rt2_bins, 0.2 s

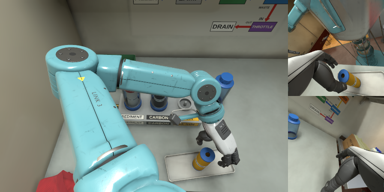R 460 -105 258, 0 0 -100, 100 0 0, 96, tips 15 -12 123, 21 106 124, 4 106 125. L 302 183 161, 0 0 -100, 27 96 0, 62, tips 15 -9 124, 21 -85 125, 4 -85 125. Base. Camera 71 256 671, 48 32 -82, 53 -85 -2

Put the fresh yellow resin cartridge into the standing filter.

0 128 128 128 128 128 128 0 128 128 128 128 128 128 128 128 128 128 129 124 128 128 128 92 128 128 128 128 128 128 128 128 128 128 128 128
